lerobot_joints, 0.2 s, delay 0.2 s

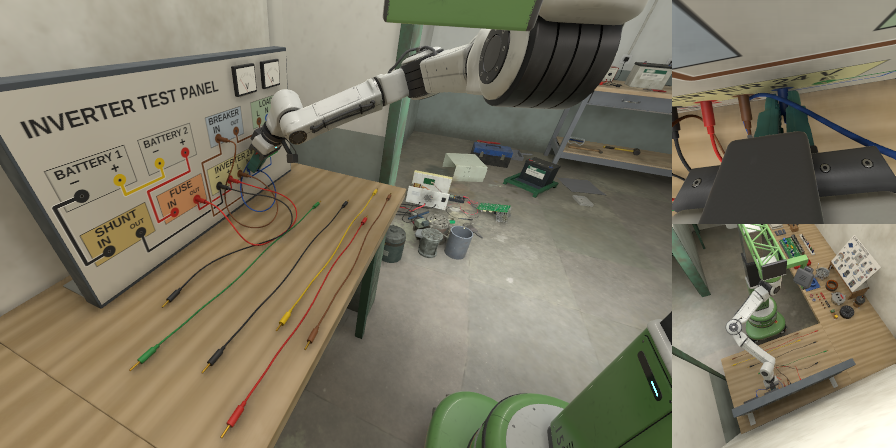R joints 66 80 -114 96 49 -42 51, 945 -215 122, 56 0 -83, 1 -100 0, 10. Torso joints 536. Base. Camera 388 475 518, 31 -76 -57, -91 -41 5
{"j1.pos": 66.1, "j2.pos": 80.4, "j3.pos": -113.6, "j4.pos": 96.4, "j5.pos": 48.5, "j6.pos": -42.3, "j7.pos": 51.3, "grip.pos": 11, "t1.pos": 535.5, "forward.pos": 0.0, "left.pos": 0.0, "turn_left.pos": 0.0}

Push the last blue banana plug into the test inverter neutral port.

{"j1.pos": 66.0, "j2.pos": 80.3, "j3.pos": -113.5, "j4.pos": 96.3, "j5.pos": 48.2, "j6.pos": -42.3, "j7.pos": 51.3, "grip.pos": 26, "t1.pos": 535.6, "forward.pos": 0.2, "left.pos": 0.0, "turn_left.pos": 0.0}
